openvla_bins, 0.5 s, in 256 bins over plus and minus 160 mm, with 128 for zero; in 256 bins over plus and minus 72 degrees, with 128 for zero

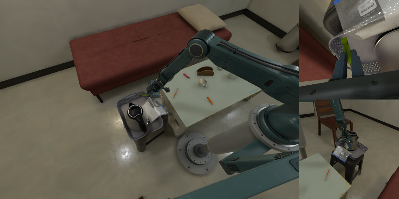R -9 -35 893, -38 33 86, 14 94 -30, 10. Camera 947, 0 -48 -88

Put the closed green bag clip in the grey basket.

75 130 153 131 127 131 0
